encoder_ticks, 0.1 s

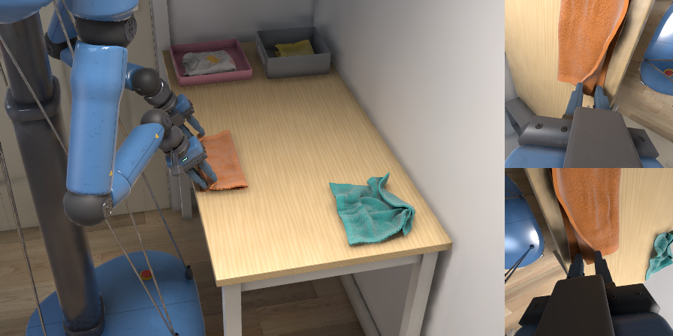R joints -59 -33 129 -27 -80 -30, 279 -83 36, 53 0 -85, 85 0 53, 24. L joints -45 -41 132 -25 -68 -40, 280 139 36, 56 0 -83, -83 0 -56, 24. Torso joints 667. Base. Camera 109 -1451 1093, 17 79 -60, 98 -21 0
1380,1676,3520,1735,1138,1703,24,1532,1580,3551,1760,1279,1592,24,667,0,0,2048

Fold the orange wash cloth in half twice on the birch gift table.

1378,1679,3559,1778,1073,1680,24,1532,1575,3593,1805,1213,1563,24,667,0,0,2048
